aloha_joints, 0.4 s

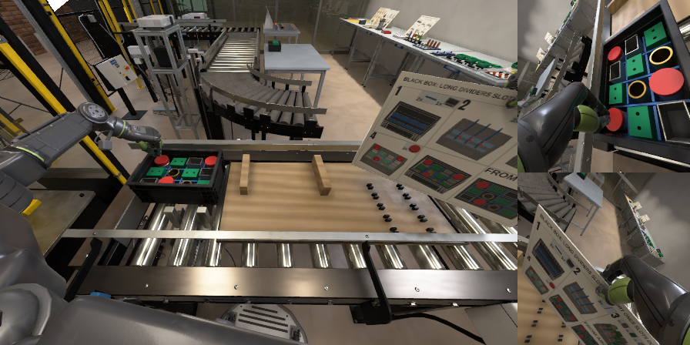R joints 128 64 -99 78 -93 77 -161, 547 -448 397, 10 -1 -99, 99 -11 10, 0, tips 17 41 124, 24 56 125, 7 50 125, -10 43 56, -22 42 51. L joints 77 67 -78 58 118 -64 -74, 546 500 106, 14 10 -99, -60 80 0, 0, tips 14 -40 124, 17 -49 125, 7 -45 63, -10 -43 56, -22 -42 51. Torso joints 461. Base. Head 10 47. Camera 104 15 557, 67 12 -73, 17 -98 0
[1.343, 1.169, -1.363, 1.009, 2.053, -1.118, -1.300, 0.00, 0.014, -0.040, 0.124, 0.017, -0.049, 0.125, 0.007, -0.045, 0.063, -0.010, -0.043, 0.056, -0.022, -0.042, 0.051, 2.235, 1.124, -1.728, 1.355, -1.627, 1.351, -2.814, 0.00, 0.017, 0.041, 0.124, 0.024, 0.056, 0.125, 0.007, 0.050, 0.125, -0.010, 0.043, 0.056, -0.022, 0.042, 0.051, 0.461, 0.000, 0.000, 0.000, 0.175, 0.819]

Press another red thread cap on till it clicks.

[1.323, 1.322, -1.348, 1.324, 2.075, -1.183, -1.173, 0.00, 0.017, -0.051, 0.120, 0.019, -0.039, 0.121, 0.007, -0.045, 0.063, -0.010, -0.043, 0.056, -0.021, -0.042, 0.052, 2.236, 1.124, -1.727, 1.355, -1.627, 1.351, -2.814, 0.00, 0.015, 0.065, 0.113, 0.021, 0.044, 0.120, 0.005, 0.037, 0.117, -0.010, 0.043, 0.056, -0.022, 0.042, 0.050, 0.462, 0.000, 0.000, 0.000, 0.175, 0.819]
